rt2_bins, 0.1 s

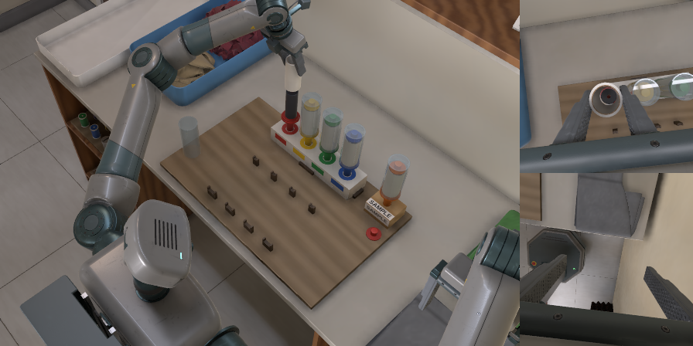R 379 -468 478, 0 0 -100, 0 -100 0, 128. L 755 312 330, 34 0 -94, 1 -100 1, 45. Base. Camera -145 -535 1461, 41 45 -80, 74 -68 0

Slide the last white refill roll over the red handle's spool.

0 128 128 128 128 128 128 0 128 128 126 128 128 128 169 128 128 128
